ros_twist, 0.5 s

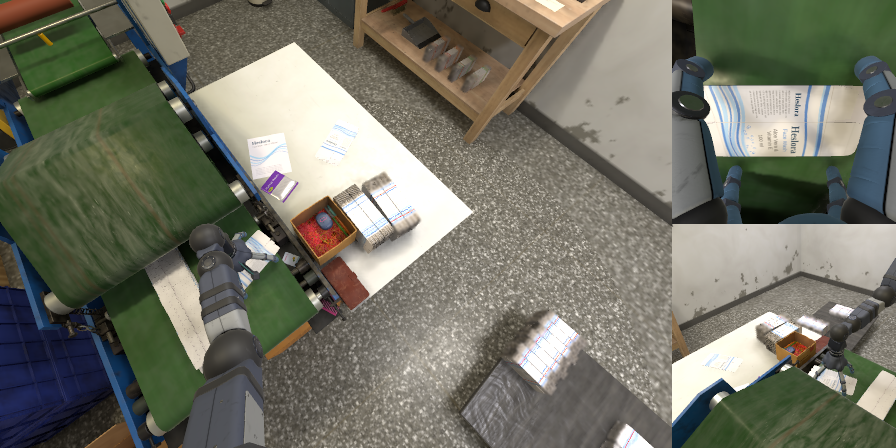R 302 355 833, 0 0 -100, -51 86 0, 150, tips 0 -98 139, 98 0 139, 0 98 139, -98 0 139. Base. Camera 252 22 1636, 33 14 -93, 39 -92 0

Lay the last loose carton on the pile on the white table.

twist: {linear: {x: 0.001, y: 0.001, z: -0.016}, angular: {x: 0.00, y: 0.00, z: 0.00}}
gripper: {position: 0.150}
thumb: {thumb_x: 0.000, thumb_y: 0.000, thumb_z: 0.000}
index: {index_x: -0.002, index_y: 0.000, index_z: 0.001}
middle: {middle_x: 0.000, middle_y: 0.000, middle_z: 0.000}
ring: {ring_x: 0.000, ring_y: 0.000, ring_z: 0.000}
cmd_vel: {linear: {x: 0.000, y: 0.000}, angular: {z: 0.000}}
